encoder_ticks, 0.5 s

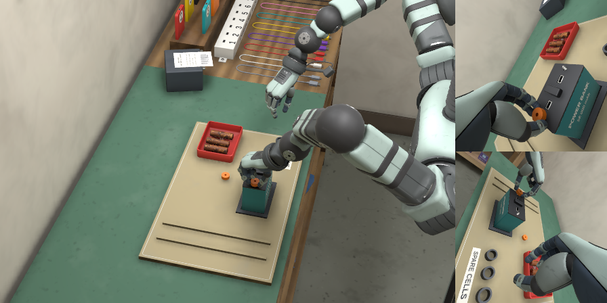R joints 148 48 26 118 22 -19 -75, 464 -196 998, -1 0 -100, 58 81 0, 13, tips 12 22 104, 13 57 106, 6 37 62, -8 34 55. L joints 136 14 44 121 34 15 -11, 479 45 965, 3 0 -100, -94 34 -3, 16, tips 13 -26 104, 20 -55 105, 5 -53 105, -8 -36 47. Torso joints 721. Base. Camera 265 1357 2236, 16 -73 -66, -97 -23 2
3729,2598,2342,3386,2294,1834,1199,13,12,22,104,13,57,106,6,37,62,-8,34,55,3593,2203,2545,3424,2437,2213,1926,16,13,-26,104,20,-55,105,5,-53,105,-8,-36,47,721,0,0,2048

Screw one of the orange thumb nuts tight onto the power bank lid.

3727,2598,2341,3387,2293,1837,1197,12,13,22,104,13,57,105,6,36,62,-8,34,55,3518,2324,2473,3253,2135,1811,1168,0,14,-37,101,19,-45,103,5,-49,104,-8,-36,47,723,0,0,2048
